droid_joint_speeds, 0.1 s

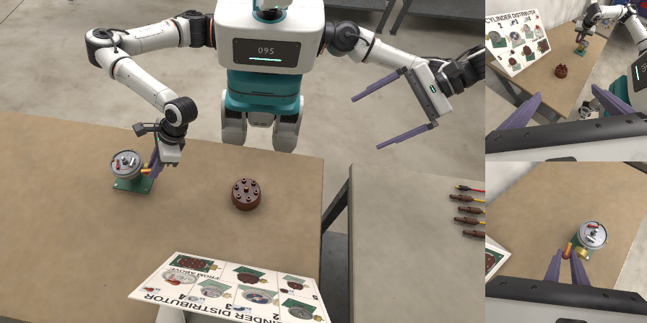R joints 113 40 -107 101 -98 103 124, 508 -302 154, 19 -46 -87, -93 -38 0, 21. L joints 52 73 -8 104 -53 99 -8, 385 285 309, 18 -74 -64, -80 -49 34, 128. Torso joints 380. Camera 883 10 903, -50 -6 -86, -11 99 0

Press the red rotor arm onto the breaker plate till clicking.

[0.34, 0.55, -0.26, 0.12, 0.09, 0.12, 0.02, 1.00, 0.01, -0.01, -0.01, 0.00, -0.01, 0.00, 0.01, 0.00, 0.001]
